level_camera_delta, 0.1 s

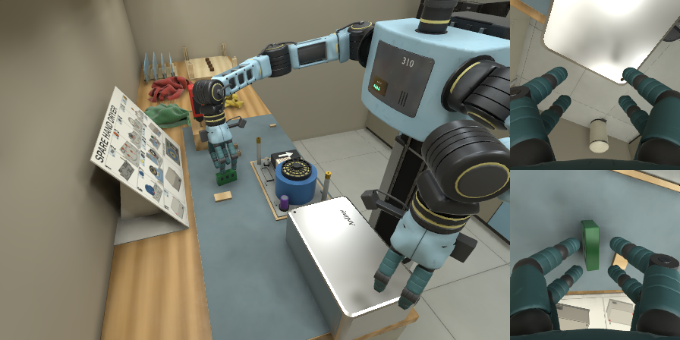R -107 502 669, 12 97 -19, 46 -22 -86, 31, tips 18 -24 131, 19 24 131, -19 23 131, -19 -23 131. L 217 397 233, 0 100 0, 70 0 71, 58, tips 18 37 131, 19 -37 131, -19 -37 131, -19 37 131. Base. Camera 1440, -2 62 79, 100 3 0

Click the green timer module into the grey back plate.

R500502500500501501501i500500500m500500500r500500500 L500500500500500500501i500501500m500500500r500500500 B500500500
